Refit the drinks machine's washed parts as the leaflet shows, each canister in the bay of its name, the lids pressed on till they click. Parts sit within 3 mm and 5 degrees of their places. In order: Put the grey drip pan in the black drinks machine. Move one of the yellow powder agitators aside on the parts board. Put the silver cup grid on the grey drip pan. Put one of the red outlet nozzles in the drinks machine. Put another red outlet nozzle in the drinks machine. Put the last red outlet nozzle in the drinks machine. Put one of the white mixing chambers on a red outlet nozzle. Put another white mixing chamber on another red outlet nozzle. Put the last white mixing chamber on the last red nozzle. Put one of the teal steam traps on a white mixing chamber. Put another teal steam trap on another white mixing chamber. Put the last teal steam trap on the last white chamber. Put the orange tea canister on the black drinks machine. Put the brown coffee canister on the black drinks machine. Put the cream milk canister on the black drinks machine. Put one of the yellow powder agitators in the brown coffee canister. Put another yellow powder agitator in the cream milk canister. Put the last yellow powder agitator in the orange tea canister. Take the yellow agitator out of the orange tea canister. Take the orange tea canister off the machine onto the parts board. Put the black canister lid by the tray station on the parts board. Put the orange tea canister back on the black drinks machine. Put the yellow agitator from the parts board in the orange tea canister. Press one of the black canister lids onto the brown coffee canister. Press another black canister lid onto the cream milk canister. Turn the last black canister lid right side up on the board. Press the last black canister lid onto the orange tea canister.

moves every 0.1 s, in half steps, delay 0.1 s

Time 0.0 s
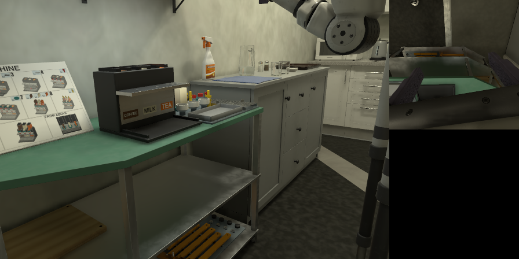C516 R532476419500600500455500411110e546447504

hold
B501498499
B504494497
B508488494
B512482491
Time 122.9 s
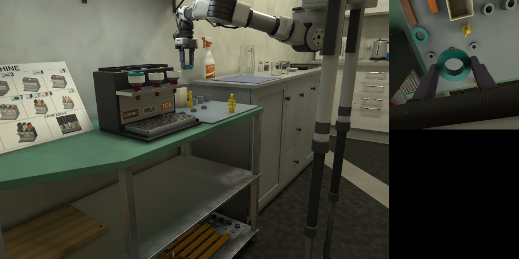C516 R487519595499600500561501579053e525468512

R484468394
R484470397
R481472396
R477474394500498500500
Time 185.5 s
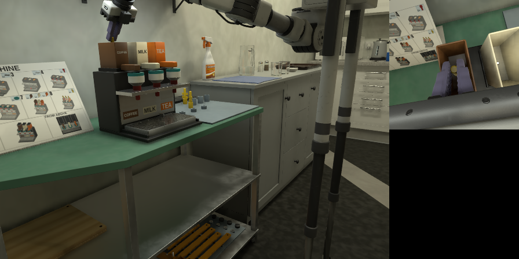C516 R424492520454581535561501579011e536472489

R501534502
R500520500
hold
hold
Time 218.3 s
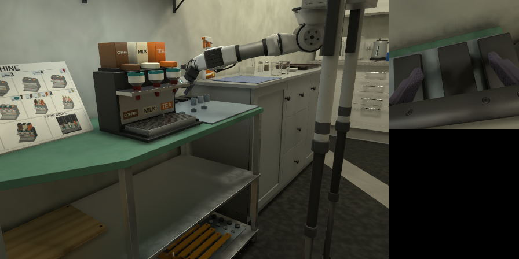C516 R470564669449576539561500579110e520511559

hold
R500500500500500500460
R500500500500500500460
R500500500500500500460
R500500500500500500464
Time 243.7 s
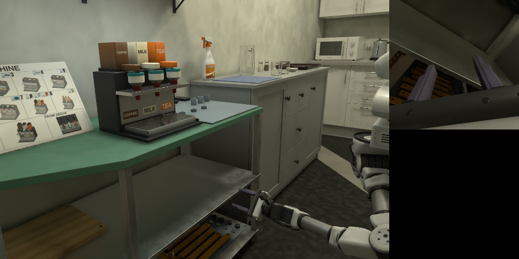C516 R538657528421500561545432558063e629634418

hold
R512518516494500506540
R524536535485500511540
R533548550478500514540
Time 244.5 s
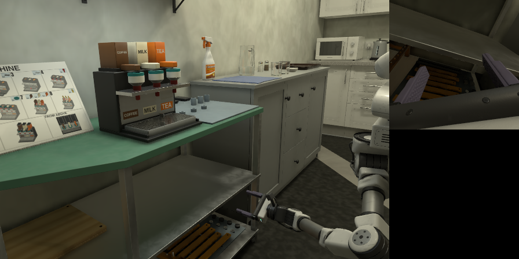C516 R547670542421502561554453570098e619639424

R539556558472502516500e446526546
R538556559472502516500e437522556
R538556559473500517500e445532561
R539558558473500517500e453538563
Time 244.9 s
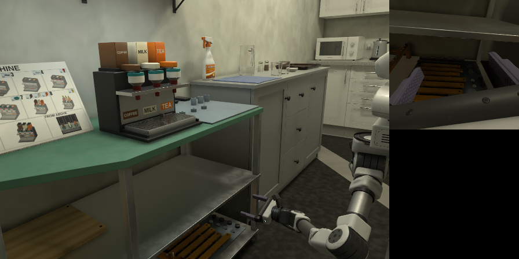C516 R556683556421504561559478578110e605647437

R538556556472502516500e456534566
R535550549476502514500e454522565
R529538539481500511500e467520555
R515522523490500506500
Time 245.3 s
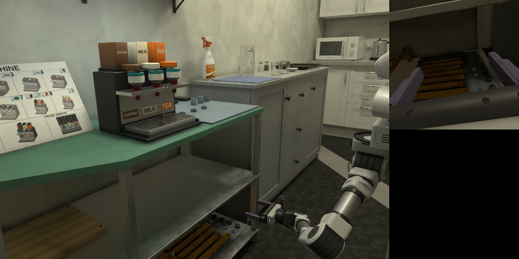C516 R563693566421506561561498579110e596653450

hold
hold
hold
hold
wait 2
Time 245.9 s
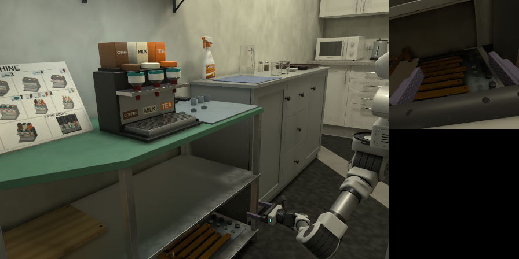C516 R563694567421507561561500579110e596654451

hold
R515500519e491508521
R531500540e480518546
R547500559e474526565
R552500565e476528575
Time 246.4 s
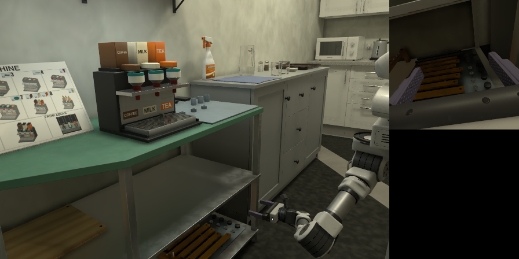C516 R568695573421507561561500579110e594655456

R556500567e478530583
R556500567e477524591
R554502568e483524592
R554500568e493526589
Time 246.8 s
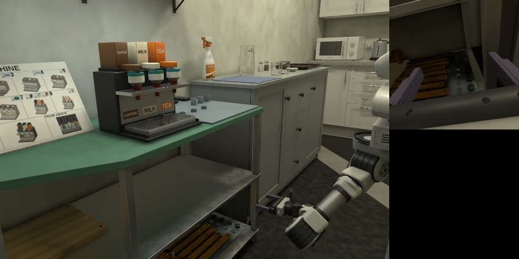C516 R580694589421506561561499579110e589662478

R554502568e499526588
R553500566e502522590
R556500567497500499500e513526584
R553500566e516522583
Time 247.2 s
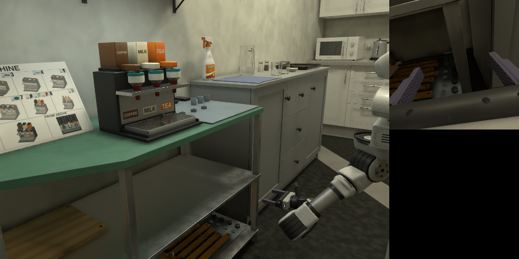C516 R592694604421507561561500579110e590668496

R546500557e516516574
R537500546e509506561
R522500527e503500537
R508500509
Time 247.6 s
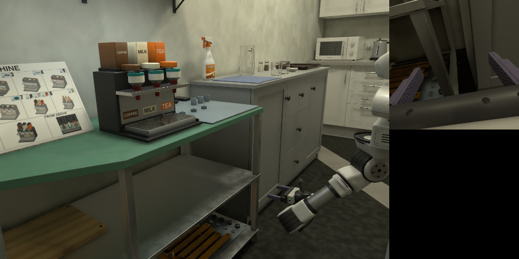C516 R599694613421507560561500580110e592670509

hold
hold
hold
R500494500e499494498
R500486500e499486498
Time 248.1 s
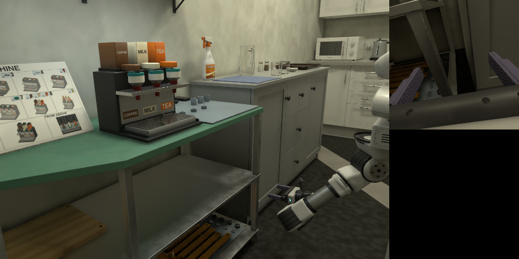C516 R599694614421507561561500579110e592669509

R500480500e500478500
R500476500e500472500
R500468500e500466500
R500460500e500460500
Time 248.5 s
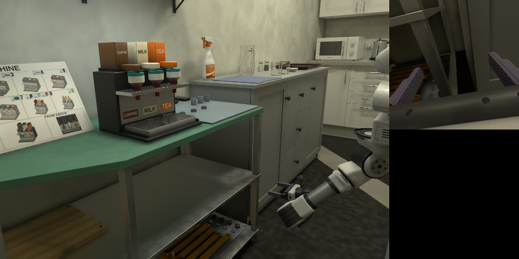C516 R599688614421507561561500579110e592664509

R500454500e500456500
R500450500e499454498
R500446500e497452499
R500448500e497454499
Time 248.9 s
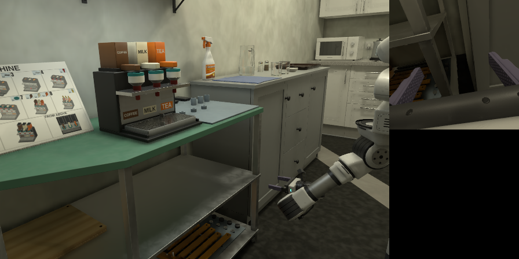C516 R599678613421507561561500579110e592654509

R500454500e500456500
R500456500e500456500
R500456500e500456500
R500456500e500456500
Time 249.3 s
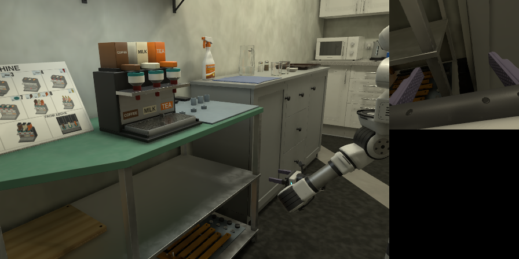C516 R599668613421507561561500579110e592645509

R500456500e500456500
R500456500e500456500
R500458500e500456500
R500456500e500456500
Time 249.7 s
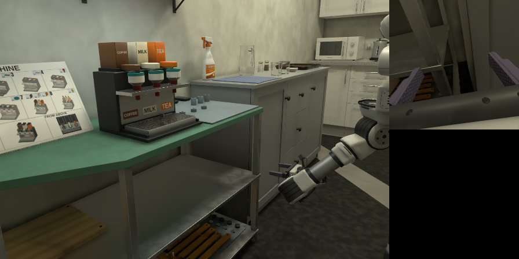C516 R599659613421507561561500579110e592636509

R500458500e500456500
R500456500e500456500
R500456500e500456500
R500456500e500456500
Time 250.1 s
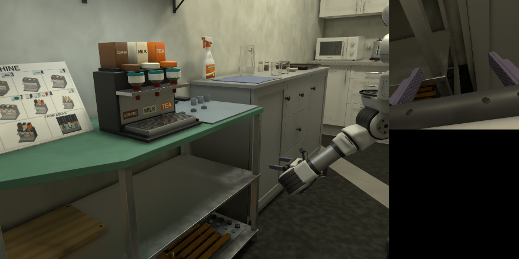C516 R599650613421507561561500579110e592626509

R500456500e500456500
R500456500e500456500
R500458500e500456500
R500456500e500456500
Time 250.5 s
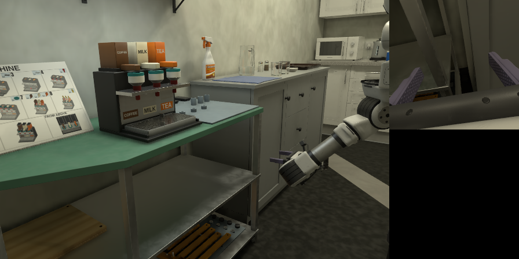C516 R599641613421507561561500579110e592617509

R500456500e500456500
R500454500e500456500
R500458500e500456500
R500456500e500456500
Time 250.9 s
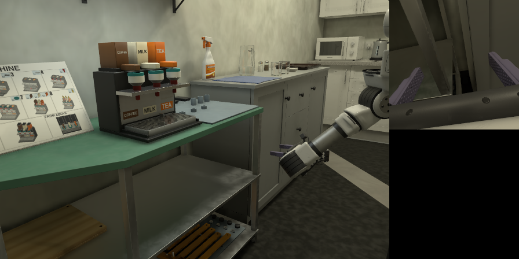C516 R599632613421507561561500579110e592610509

R500458500e500456500
R500456500e500456500
R500456500e500456500
R500456500e500456500
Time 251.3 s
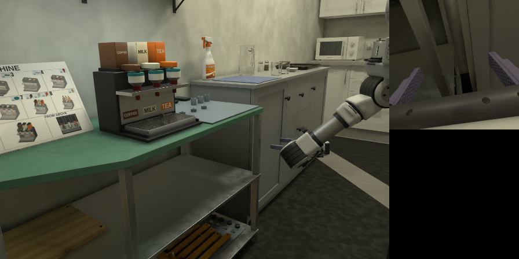C516 R599622613421507561561500579110e592599509

R500458500e500456500
R500456500e500456500
R500454500e500456500
R500456500e500456500
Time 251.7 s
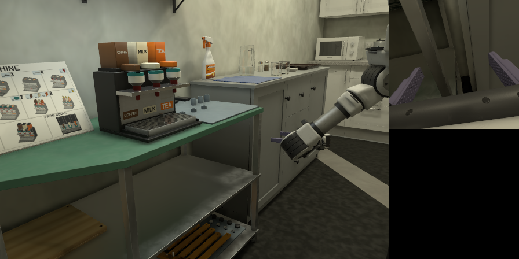C516 R599614613421507561561500579110e592592509

R500456500e500456500
R500456500e500456500
R500456500e500456500
R500458500e500456500
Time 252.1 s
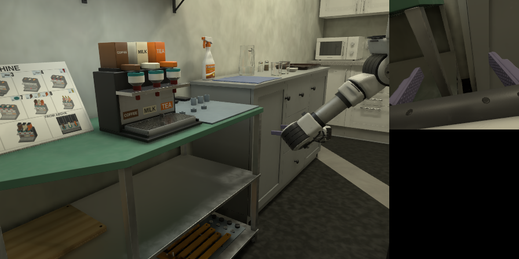C516 R599605613421507561561500579110e592582509

R500460500e500456500
R500466500e502458499
R500472500e503464501
R500478500e502474499
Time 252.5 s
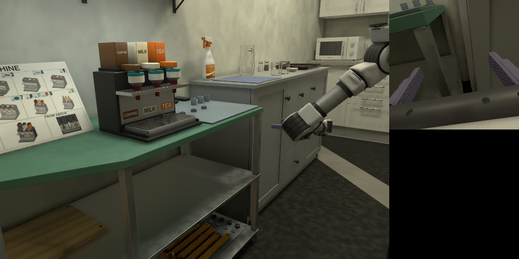C516 R599596613421507561561500579110e592571509

R501486502e500486500
R500492500
hold
R500498500
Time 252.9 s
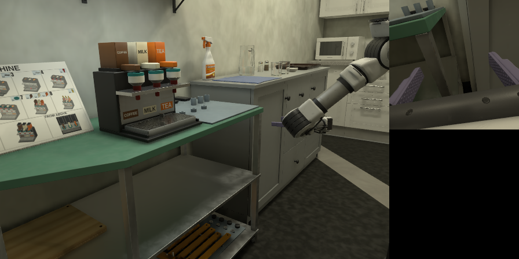C516 R599594613421507561561500579110e592570509

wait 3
R500492500e499492498
R500478500e499478498
R500462500e499462498
R500452500e499454498
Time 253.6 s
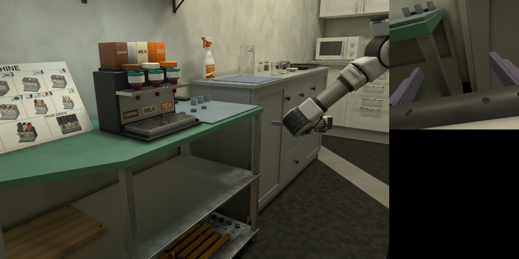C516 R599592614421507561561500579110e592568509

R500448500e497452499
R500454500e498456501
R500466500e500460500
R500482500e502476499
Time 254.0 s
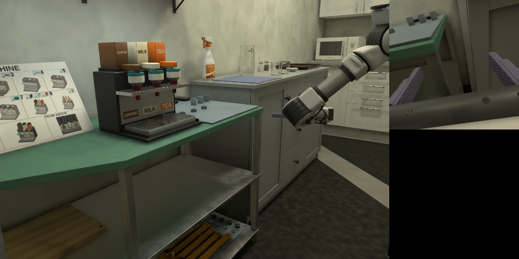C516 R599582614421507561561500579110e592558509

hold
hold
hold
hold
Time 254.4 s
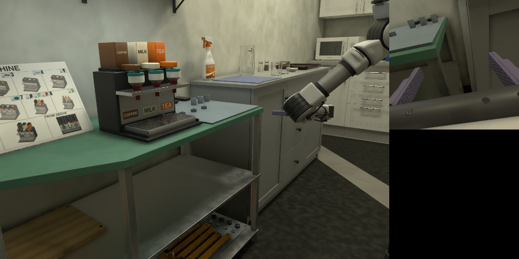C516 R599580614421507561561500579110e592555509

R500480496
R497458490
R497440486
R496432484
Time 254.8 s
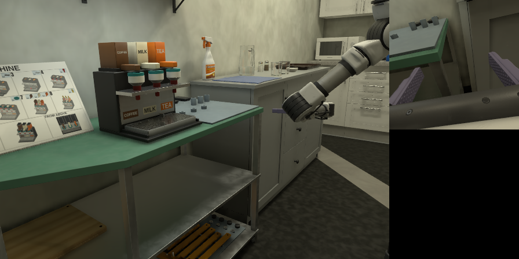C516 R599575612421507561561500579110e590553508

R496426484
R496428484
R497438486
R497454490
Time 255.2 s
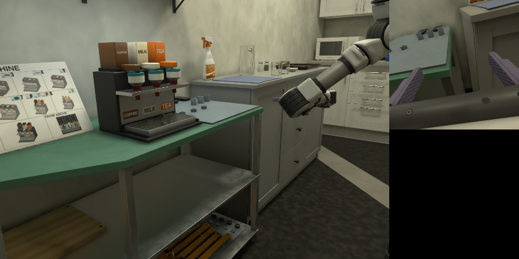C516 R599560609421507561561500579110e586549506

R498474497
R499490498
hold
hold
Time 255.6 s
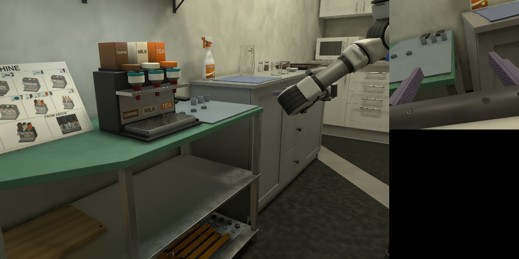C516 R598555608421507561561500579110e585548505

hold
R499498503503502501500
R496490505505504502500
R490478510509506500500
R485466515513508499500
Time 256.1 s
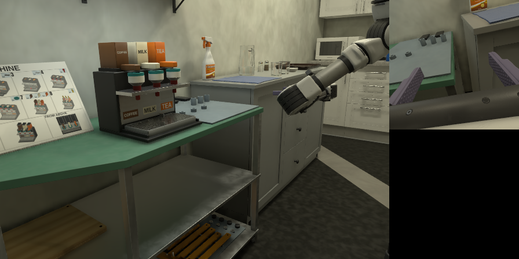C516 R598554609422505562562498578110e584547505

R483456519521510500500
R479444521526514501500e487480477
R479432523528518500500e482474471
R479420523529524502500e480468468
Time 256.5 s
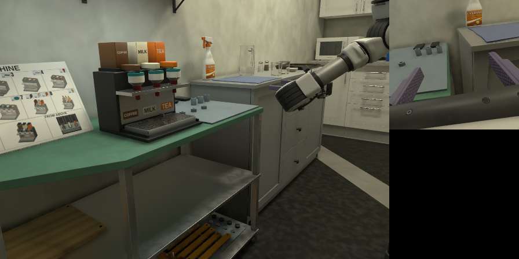C516 R594544613428495569569487571110e582542501

R482412521530528504500
R486406517530532504500
R494398515530536504500
R500396509526540506500
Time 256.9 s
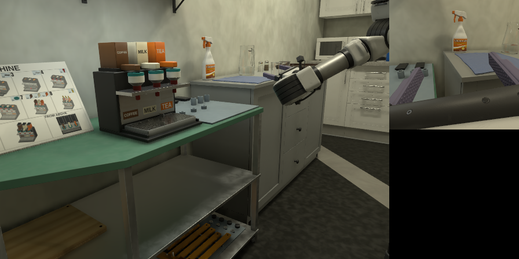C516 R591525617444478580582475551110e577533493

R503394501524542507500e486448442
R501392490520544507500e492450433
R501394481516544507500e496450427
R503402473509544509500e500448427
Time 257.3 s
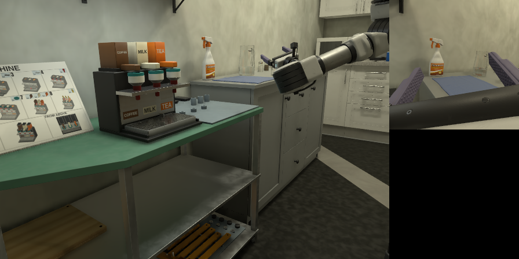C516 R591505617467464587593473524110e574525484

R507414467499542510500e505444424
R511434462488540511500e511440425
R511454457479536512500e516440422
R506474453469530510500e523446427
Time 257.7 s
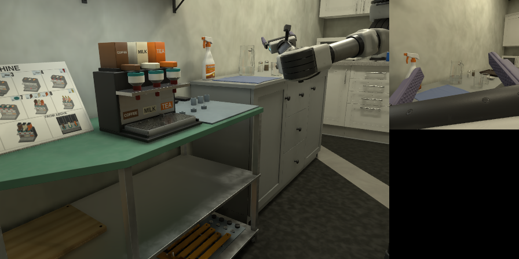C516 R592487611497464593597478495110e575513468

R499492450459522509500
R490508446451512507500
R477520439446502505500
R467528433445492503500e541440438
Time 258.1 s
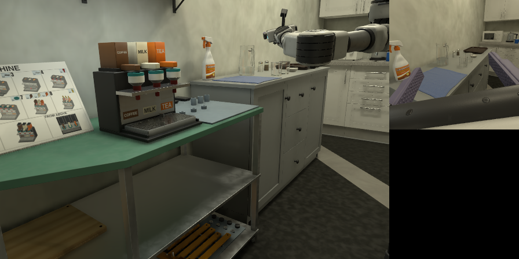C516 R591485598514496599597480486110e583494449

R458532425444484502500e543466446
R443534419444474499500e544464448
R441530411446466498500e547448453
R439522408449460499500e545452457
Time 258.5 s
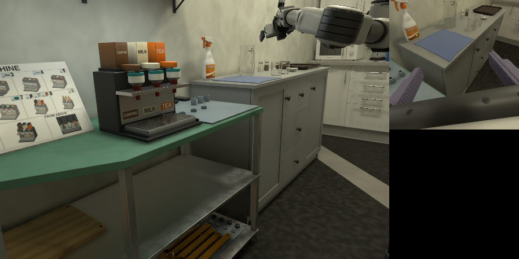C516 R582491582500535594597478508110e592486438

R439516403453458499500e544454464
R441510402461456499500e546454467
R446504404466454501500e544454473
R455498408470456500500e538462479
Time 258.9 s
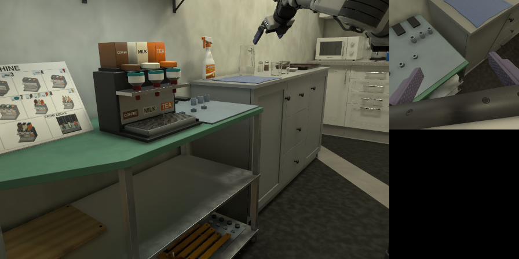C516 R569494561473561575589485544110e602477430

R462494416475458500500e534466483
R468492426480462502500e530470488
R476490438485468502500e525476491
R483490450488476502500e518482492
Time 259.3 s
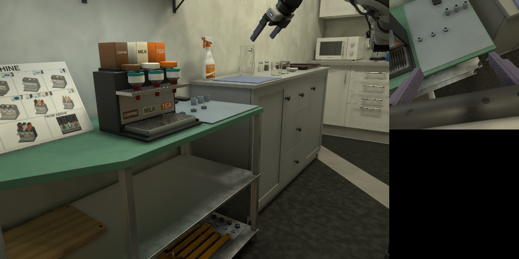C516 R563492546456571555574494567110e607473428

R487492461490482503500e515486494
R492494477494488501500e509490495
R497498490498494501500
hold
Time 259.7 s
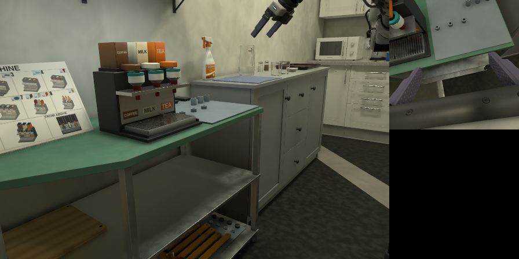C516 R560490537447573543563500578110e611469426

hold
R500500500
B504500500
B513500501
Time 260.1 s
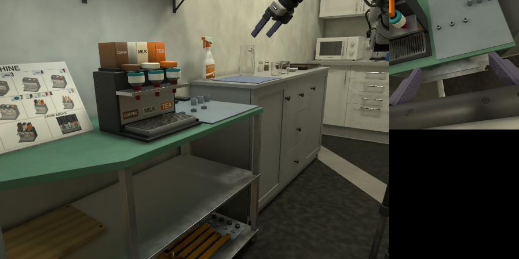C516 R560490537447573543563500578110e611470426

B526499501
B539499502
B550499502
B558499503
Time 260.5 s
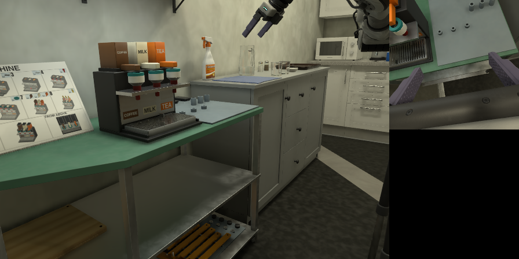C516 R548490546447573543563500578110e600470435

B563499503
B566499504
B565499503
B562498503
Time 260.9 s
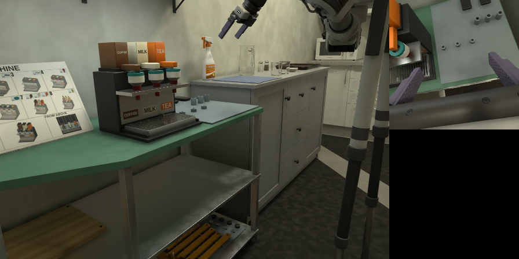C516 R526490562446573542562500579110e579470452

B556499503
B548499503
B537499502
B524499501
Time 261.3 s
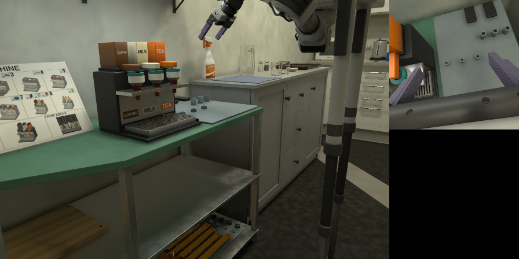C516 R511491573446573542561500579110e566470462

B511500500
hold
hold
hold
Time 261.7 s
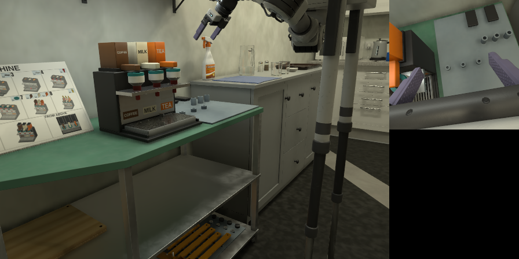C516 R508490575446573542561500579110e561470466

hold
hold
hold
R475498491499500498500
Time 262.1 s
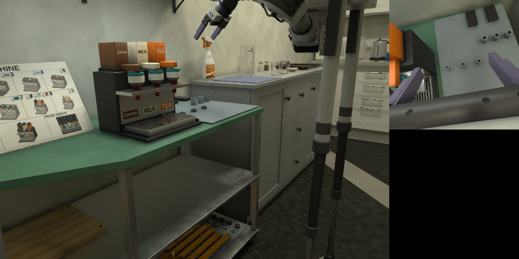C516 R508490575446573542561500579110e561470466

R445496483498500497460
R417494475497500495460
R405492470495500496460
R400492469495500496500
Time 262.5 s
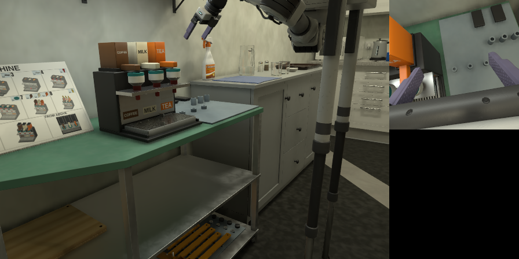C516 R493489570449576540562500579106e557471468

R397494468495500496460
R396494469494500494460
R396494469494500494460
R397494468494500494460
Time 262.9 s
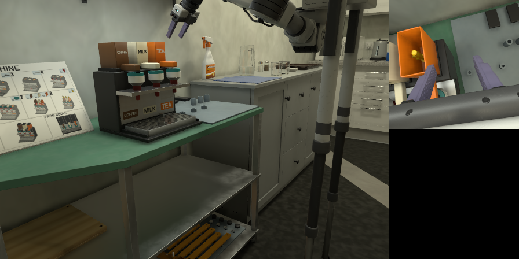C516 R471488564452579538562500578048e550472474

R400496469494500494473
R415498474495498496500
R435498482496498497500
R465498490
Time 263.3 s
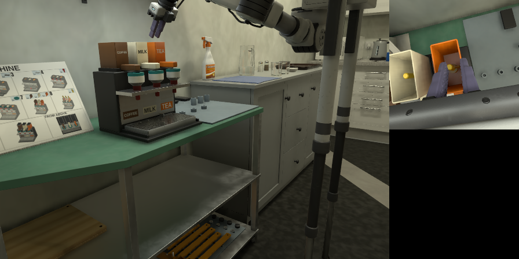C516 R453487558456582535562499579021e542471481

hold
hold
hold
hold
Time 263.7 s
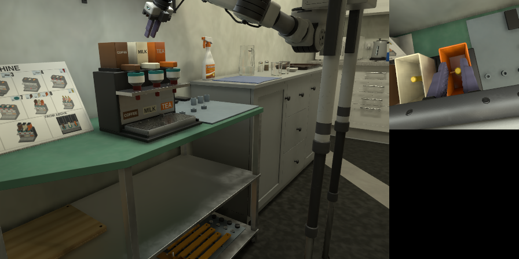C516 R452487558455582535562500579021e541471482

hold
R502500499
hold
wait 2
R499518498
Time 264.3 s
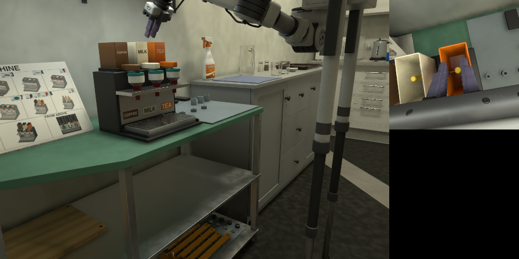C516 R452487557455582535561500579021e542471482

R500536496
R498542497
R500538500
R501532502
